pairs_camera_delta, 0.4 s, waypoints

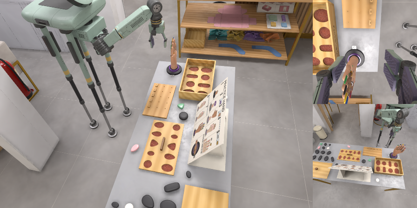R 15 -370 1393, 10 65 76, -96 -12 23, 69. Base. Camera 1125, -10 -65 -75

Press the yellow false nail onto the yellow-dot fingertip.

position x=-20 y=+39 z=-4 rotation rx=+0.1 ry=-0.1 rz=+0.0 grip=+51 | base forward=+0 left=+0 turn_left=+0.0
